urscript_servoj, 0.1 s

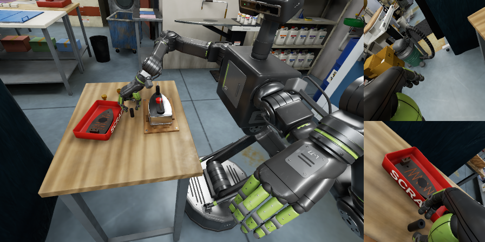R joints 95 34 -95 107 -123 77 -102, 526 -95 900, 0 0 -100, 100 -1 0, 32, tips 15 23 124, 24 71 126, 6 70 125, -10 40 66, -22 39 59. L joints -25 77 85 120 87 -115 27, 270 479 1099, 1 0 -100, -97 -26 -1, 96, tips 15 12 123, 21 -106 124, 4 -106 125, -13 -107 122, -28 -104 102. Torso joints 336. Base. Camera 462 596 1406, -20 -73 -65, -98 20 6
servoj([1.6499, 0.6011, -1.6617, 1.8647, -2.1514, 1.3405, -1.7775]) # right
rq_move(169) # right
set_thumb([0.015, 0.023, 0.124]) # right
set_index([0.024, 0.071, 0.126]) # right
set_middle([0.006, 0.070, 0.125]) # right
set_ring([-0.010, 0.040, 0.066]) # right
set_little([-0.022, 0.039, 0.059]) # right
servoj([-0.4363, 1.3464, 1.4765, 2.0945, 1.5132, -2.0071, 0.4684]) # left
rq_move(0) # left
set_thumb([0.015, 0.012, 0.123]) # left
set_index([0.021, -0.106, 0.124]) # left
set_middle([0.004, -0.106, 0.125]) # left
set_ring([-0.013, -0.107, 0.122]) # left
set_little([-0.028, -0.104, 0.102]) # left
set_torso([0.336])
set_base([0.000, 0.000, 0.0000])

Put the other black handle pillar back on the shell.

servoj([1.6381, 0.6000, -1.6682, 1.8651, -2.1679, 1.3332, -1.7691]) # right
set_index([0.024, 0.071, 0.125]) # right
set_ring([-0.010, 0.040, 0.065]) # right
set_little([-0.021, 0.040, 0.059]) # right
set_base([0.000, 0.000, -0.0002])
